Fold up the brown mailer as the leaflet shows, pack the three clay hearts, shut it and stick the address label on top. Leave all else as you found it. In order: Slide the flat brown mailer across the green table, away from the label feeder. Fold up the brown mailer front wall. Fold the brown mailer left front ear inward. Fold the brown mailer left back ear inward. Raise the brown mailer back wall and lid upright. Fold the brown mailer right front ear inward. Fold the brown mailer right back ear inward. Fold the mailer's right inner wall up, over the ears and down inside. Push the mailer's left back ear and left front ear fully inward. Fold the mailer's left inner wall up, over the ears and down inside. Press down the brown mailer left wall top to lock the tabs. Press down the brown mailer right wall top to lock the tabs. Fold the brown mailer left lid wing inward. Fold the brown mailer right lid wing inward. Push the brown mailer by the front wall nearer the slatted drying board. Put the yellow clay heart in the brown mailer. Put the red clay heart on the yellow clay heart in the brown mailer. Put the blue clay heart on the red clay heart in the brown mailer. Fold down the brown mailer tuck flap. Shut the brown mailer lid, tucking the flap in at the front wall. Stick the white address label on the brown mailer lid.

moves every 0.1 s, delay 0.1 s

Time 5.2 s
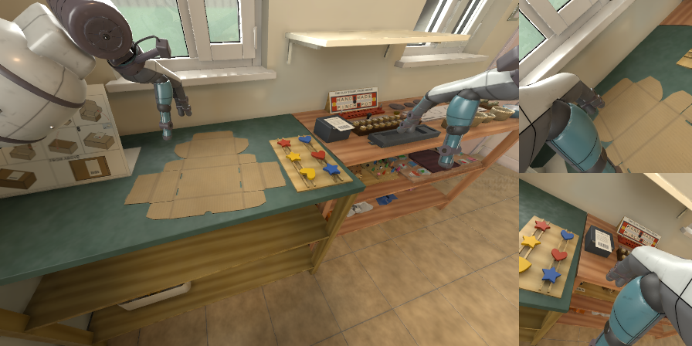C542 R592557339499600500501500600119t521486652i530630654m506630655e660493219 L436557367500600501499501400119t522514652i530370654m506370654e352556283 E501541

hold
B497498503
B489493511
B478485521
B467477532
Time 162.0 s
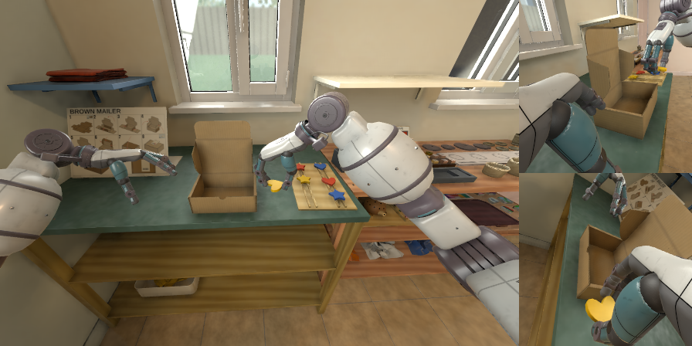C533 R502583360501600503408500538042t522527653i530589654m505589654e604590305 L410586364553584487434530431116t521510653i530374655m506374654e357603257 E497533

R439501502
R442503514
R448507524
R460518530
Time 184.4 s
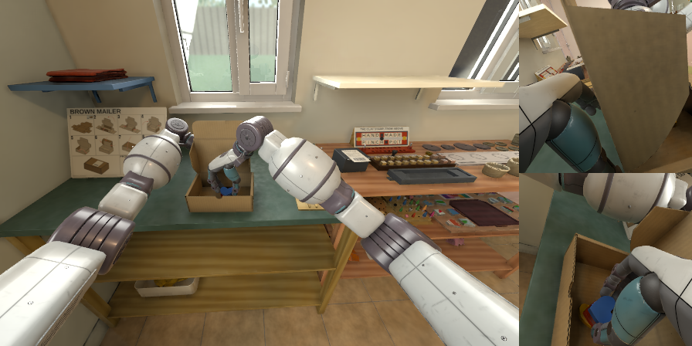C533 R465602376502600503408500540045t521525653i530589654m506591655e577595313 L458601401533591474406532491116t521510653i530374655m506374654e408583309 E497533

hold
hold
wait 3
Rt501507499i500496499m500497499
Rt500501500i500499500m500499500
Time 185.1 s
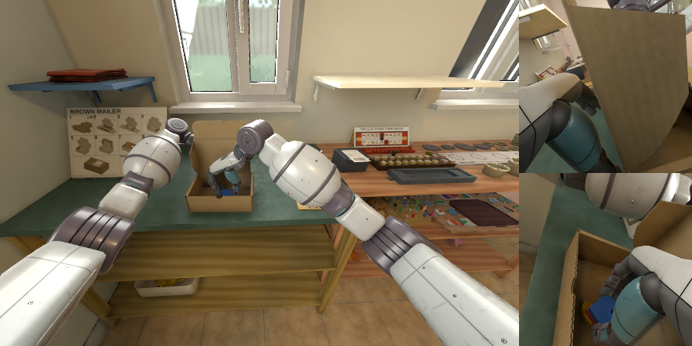C533 R466603376501600503408500540045t521524653i530589654m506591654e577595313 L458601401533591474406532491116t521510653i530374655m506374654e408583309 E497533

Rt500499500i500501500m500501500
hold
Rt500500499i500501500m500501500
Rt500499500i500501500m500502500
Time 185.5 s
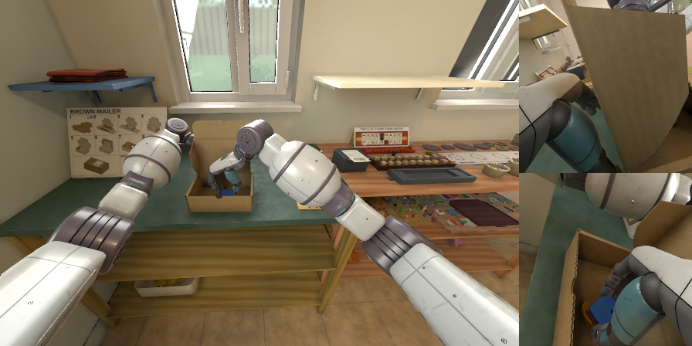C533 R466603376502600503408500540049t521522653i530591654m506592655e577595313 L458601401533591474406532491116t521510653i530374655m506374654e408583309 E497533

Rt500496500i500506500m500506500
Rt500493500i500508500m500507500
Rt500495500
Rt500498500m500502500
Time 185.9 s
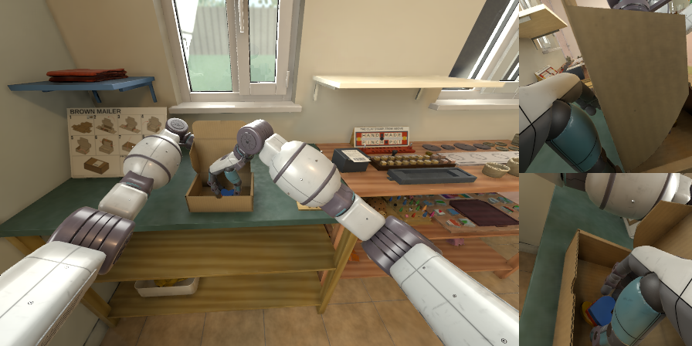C533 R466603376502600503408500540060t521517653i530597655m506599655e577595313 L458601401533591474406532491116t521510653i530374655m506374654e408583309 E497533

hold
hold
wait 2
R499489500t500505500i499497500m500496500
R499476498t500506500i499495500m500495500
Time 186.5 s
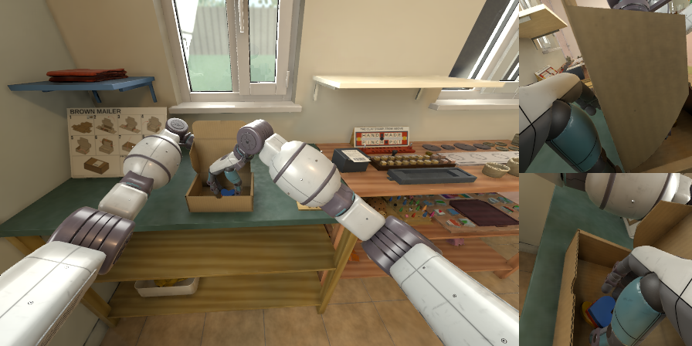C533 R466602376502600503408500540061t521518653i530598654m506599655e577594313 L458601401533591474406532491116t521510653i530374655m506374654e408583309 E497533

R498460493500501500500i500495500m500495500
R499452487499504500500t500504500i500495500m500495500
R502446481498512499500t500503500i500495500m500495500
R506446478496520498500t500503500i500495500m500495500
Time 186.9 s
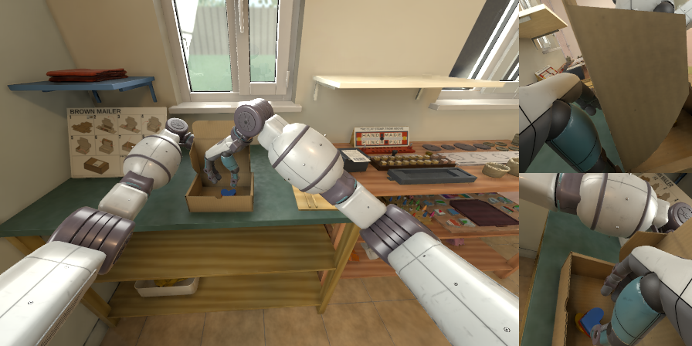C533 R466584371502600502412501547048t521523653i530591654m506592655e576586317 L458601401533591474406532491116t521510653i530374655m506374654e408583309 E497533

R506443487495526497500t500503500i500495500m500495500e492464515
R503442499494528497500t500504500i500495500m500495500e483455518
R499440510493529497500t500504500i500495500m500495500e475449519 L499500500
R497440516494529497500t500504500i500495500m500495500 L499500500
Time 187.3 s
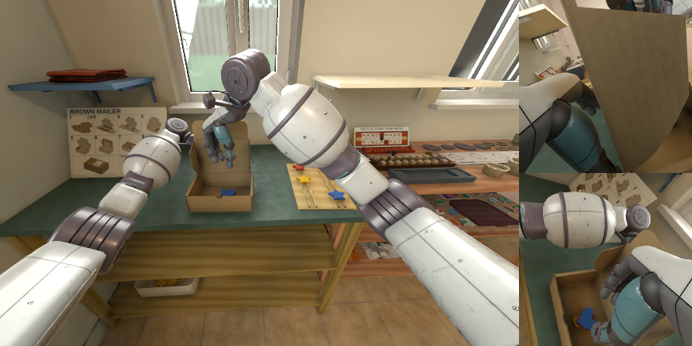C533 R467559369504600492436509576038t521527653i530585655m506585655e570569324 L458601401533591474406532491116t521510653i530374655m506374654e408583309 E497533

R497439519494529496500t500504500i500495500m500495500
R497443520495528496500t500504500i500495500m500495500e468442510
R497456525495525497500t500504500i500495500m500494500e480442505
R498473532496522497500t500504500i500495500m500494500e488443502
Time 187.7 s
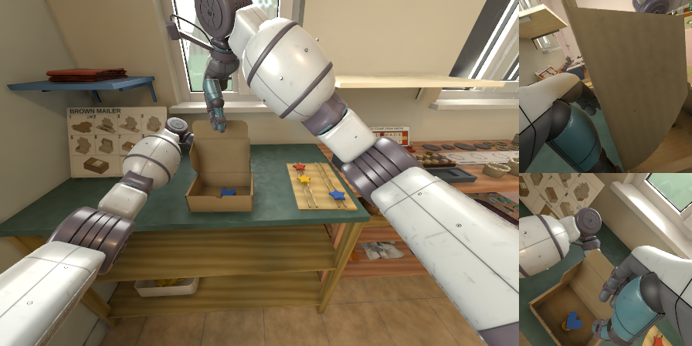C533 R466536379503598480474520595025t522532653i530578655m506578655e558546329 L458601401533591474406532491116t521510653i530374655m506374654e408583309 E497533

R499488536497517498500t500504500i500495500m500494500e496451499
R498499537499514499500t500505500i500495500m500494500e496461498
R498504537499512499500t500505500i500495500m500494500e493465497
R499504534499510499500t500505500i500495500m500494500e492469496
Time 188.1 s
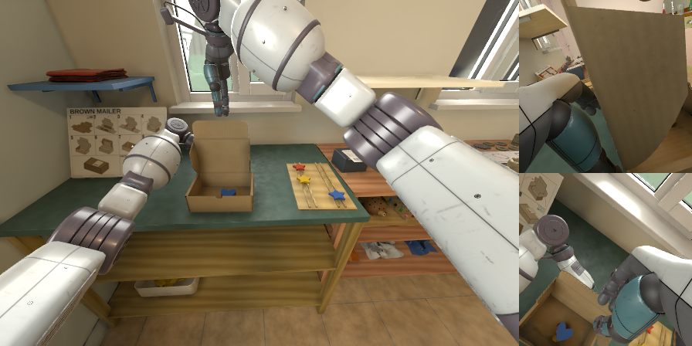C533 R465535391502597476492524597014t522537653i530572655m506571655e554528328 L458601401533591474406532491116t521510653i530374655m506374654e408583309 E497533

R500503522500506499500t500505500i500495500m500494500e495480497
R500502509t500505500i500494500
Rt499505500i500495500
R501500500501500501500t499505500
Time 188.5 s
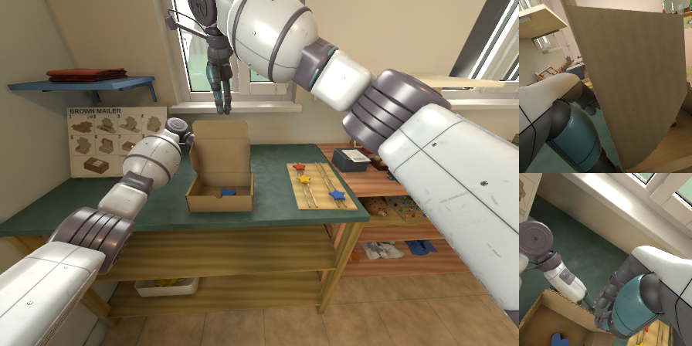C533 R465535397501597475498525597002t522543653i530566655m506565655e552522327 L458601400533591474406532491116t521510653i530374655m506374654e408583309 E497533

Rt500505500
Rt500505500m500499500
Rt500505500
Rt501507498i500495498m500497499
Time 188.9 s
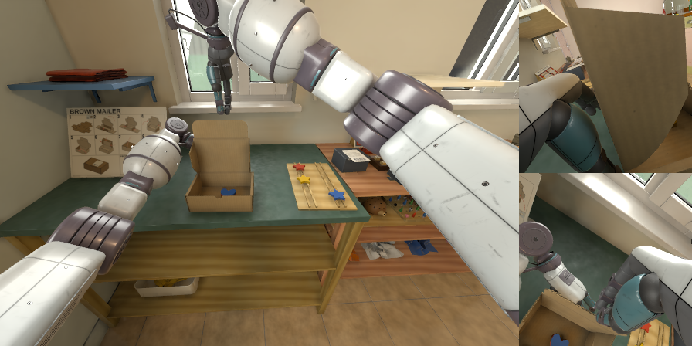C533 R465535397500597476498524597000t521549654i530565655m506564655e553523327 L458601400533591474406532491116t521510653i530374655m506374654e408583309 E497533

R500500501t502517494i500488495m501494497
R500501501t502515494i499489495m501496497
Rt502513495i499491496
Rt501505498i500495498m499500500
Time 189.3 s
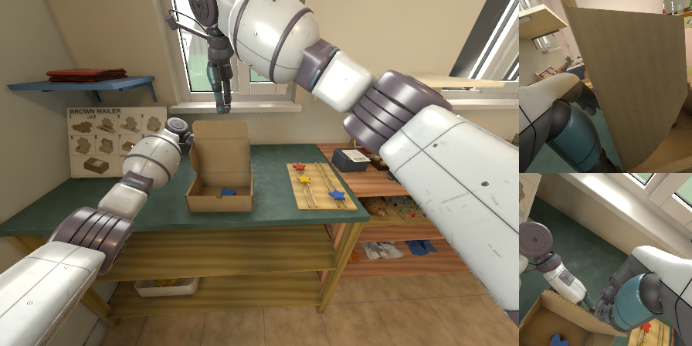C533 R465535397500597476498524597000t521552652i530564654m506562653e553523327 L458601400533591474406532491116t521510653i530374655m506374654e408583309 E497533

Rt500499500i501498500m499501501
Ri500499500m500501501
R499502499
R498507497e504500500
R498511495i500498499e507498500
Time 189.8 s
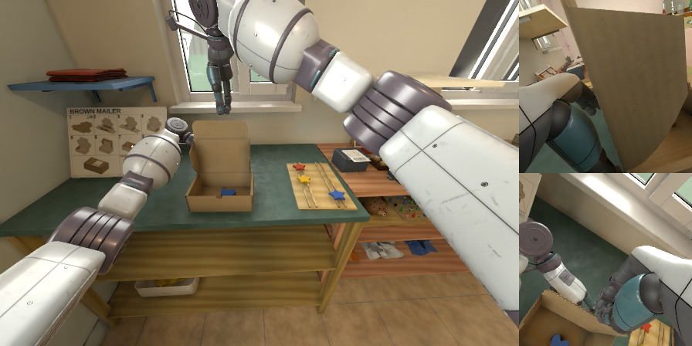C533 R464537396501597476498524597000t521550653i530565655m506563654e554523327 L458601400533591474406532491116t521510653i530374655m506374654e408583309 E497533

R499511495e509497499
R499509492502500500500e512497499
R500506487504501500500e519491497
R501506481509500500500t501502499e526494497
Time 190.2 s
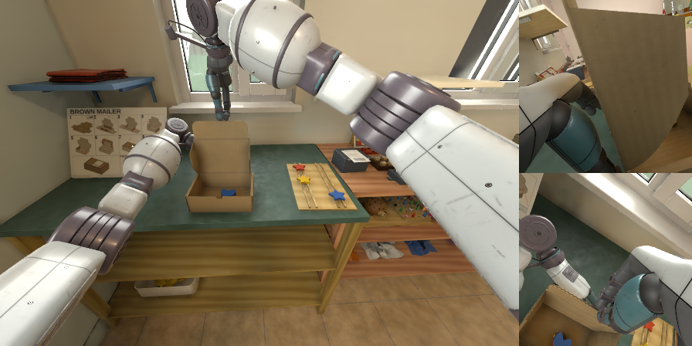C533 R464540393501598479499521598000t521549653i530564654m506560652e559521326 L458601400533591474406532491116t521510653i530374655m506374654e408583309 E497533

R501506477516500500500i500496499m500501502e533499496
R501510475522500500500e536507496
R501513475525500501500e534509496
R500516476527500501500i499500499m499505502e530510496
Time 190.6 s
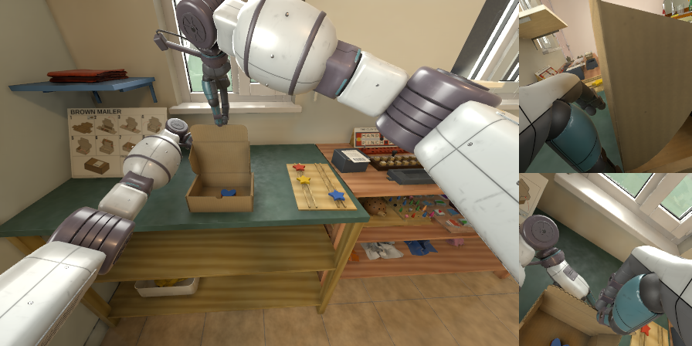C533 R464542385500600503499497600000t521548653i531562654m507557651e572522325 L458601401533591474406532491116t521510653i530374655m506374654e408584309 E497533

R500520478529500500500t500507498i499496499m499503502e525509496
R500525481529500500500e520511497
R500531483529500500500t501507499
R500537487529500500500m500503503
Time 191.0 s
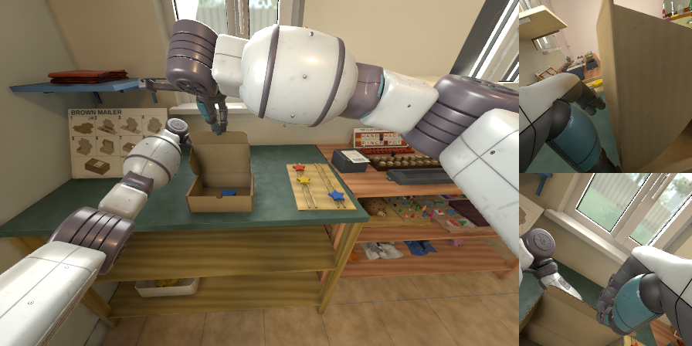C533 R464548378499590543499457590000t521549653i530562654m506558651e580526325 L458601401533591474406532491116t521510653i530374655m506374654e408584310 E497533

R500537490529500500500e502523503
R500537494527499500500e498529503
R499537498525499500500e495534504
R499535505524500500500e492531504
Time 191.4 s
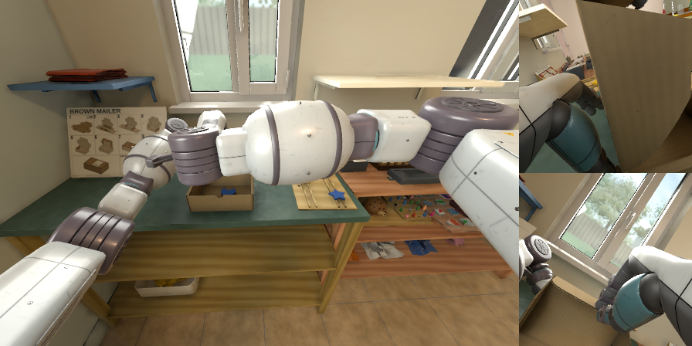C533 R464561374498563577499423563000t521550653i530563655m506559653e580536325 L458601401533591474406532491116t521510653i530374655m506374654e408583309 E497533

R499536512522500500500e490527503
R499519512
R500496501497500500500t501504499i500498499m500503501
R500476495484501499500t500501500i500499499m500504501e507484499
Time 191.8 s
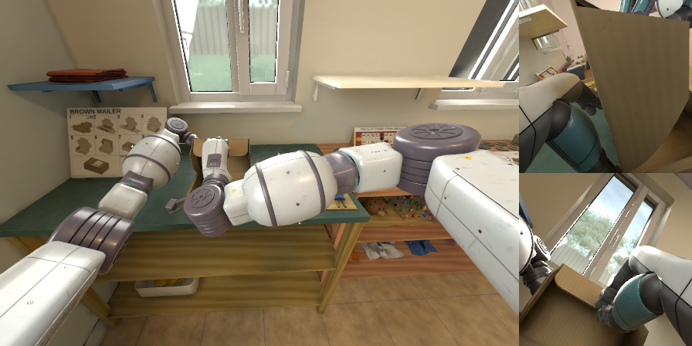C533 R464569378498548588499412548000t521550653i530564655m506560653e578542325 L458601401533591474406532491116t521510653i530374655m506374654e408583308 E497533

R500466496477500499500e508476497
R500466501475500500500t501502499m500501500e507467496
R500466506475500500500e504464496
R500466506475500500500t501503499i499497499e501472497
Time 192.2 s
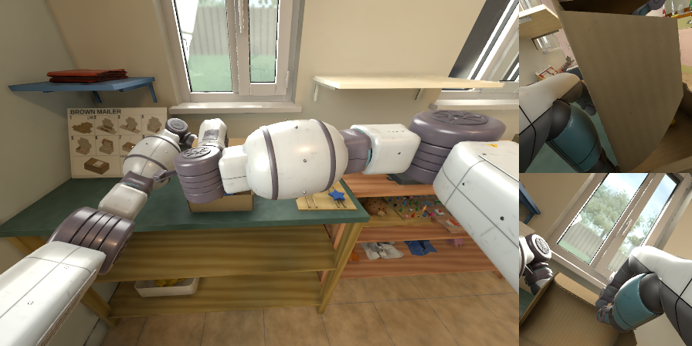C533 R464556377499575566499434575000t521550653i530565655m506563654e581530324 L458601401533591474406532491116t521510653i530374655m506374654e408583309 E497533

R500462505474500500500e499474497
R500468502479500500500
R500483499489500500500i500497499
hold
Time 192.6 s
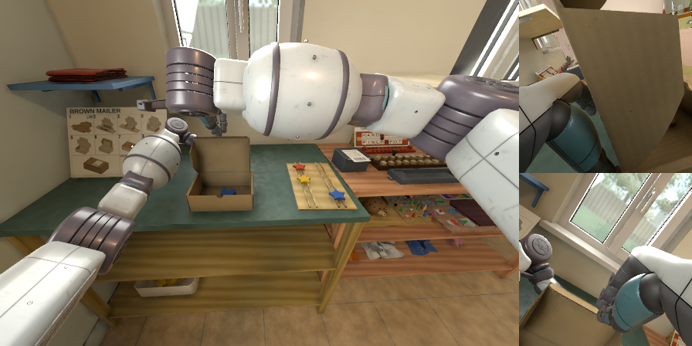C533 R464544377500590543498457590000t521550653i529565655m506563654e580522323 L458601400533591474406532491116t521510653i530374655m506374654e408583309 E497533

Rt501502499
Ri500498499
R500500500
hold
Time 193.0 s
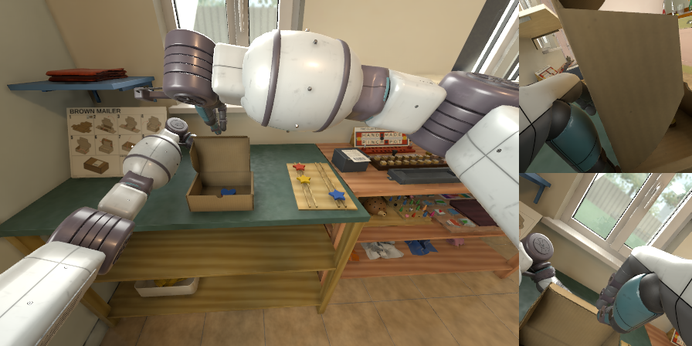C533 R464544376500591542498458591000t521550653i530565655m506563654e580522323 L458601400533591474406532491116t521510653i530374655m506374654e408583309 E497533

R500499500
hold
R500500500
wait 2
R500498509488500500500t500499500i500500499m500502501
R499496517475499500500t500491501i500509501m500511501
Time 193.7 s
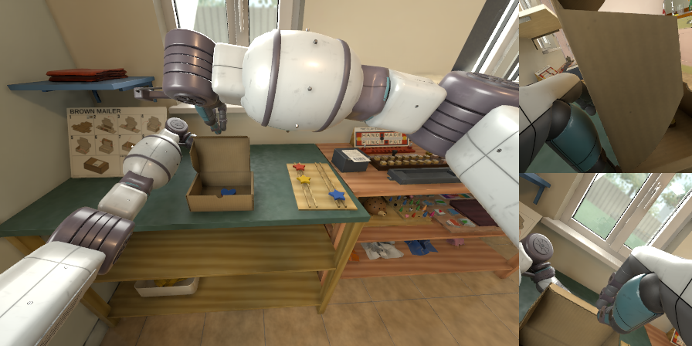C533 R464544377500593537498463593000t521550653i530565654m506563654e579522324 L458601401533591474406532491116t521510653i530374655m506374654e408583309 E497533

R498495523469498500500t500482501i500516502m500514500e480496504
R498499525469498500500t500480500i500519500m500518500e474496505
R498507530470499500500t501487500i500514499m500515500e468501506
R499516534472500500500e462505507
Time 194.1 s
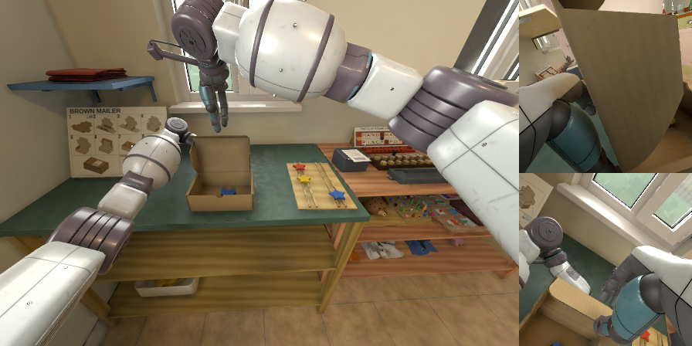C533 R463544386501600493496507600033t521530653i530584655m506583654e569521325 L458601400533591474406532491116t521510653i530374655m506374654e408583309 E497533

R499524527480500499500
R500528514489500499500
R501526501496500500500
R502522493
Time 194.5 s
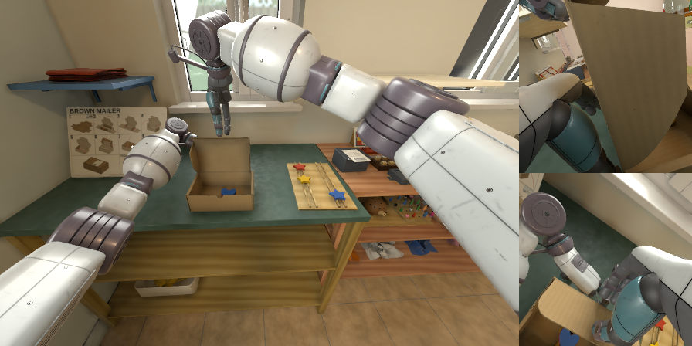C533 R463554392502596472496528596039t522528653i530587655m506587654e560526327 L458601400533591474406532491116t521510653i530374655m506374654e408583308 E497533

R502518484502501500500
R501513478504501500500t499501500
R500511475508500500500e521505498
R501512475511500500500e523504497
